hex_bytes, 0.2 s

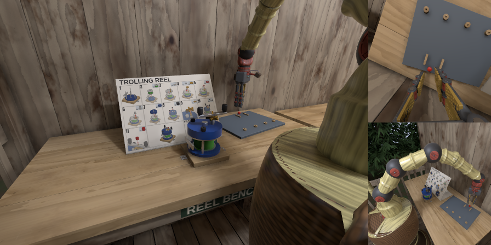R 324 278 974, -1 100 0, -65 0 -76, 30. Camera 361, -1 38 93, 100 1 0

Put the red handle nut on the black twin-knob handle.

80C8078E4800800800C67
